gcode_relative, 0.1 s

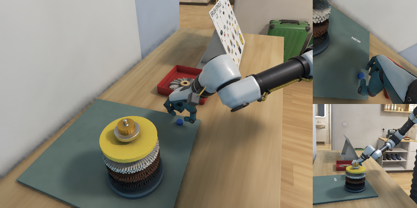R 348 -541 807, 0 0 -100, 62 -78 0, 18, tips 17 24 106, 17 70 108, 6 43 74, -10 40 66, -21 39 60. Base. Camera 513 -91 1250, -15 -77 -62, -97 24 -6

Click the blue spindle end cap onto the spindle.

G91 G1 X0.5 Y0.7 Z-5.9 A0.0 B0.0 C0.0 S14.1
M100 (index) 1.0 -2.7 0.0
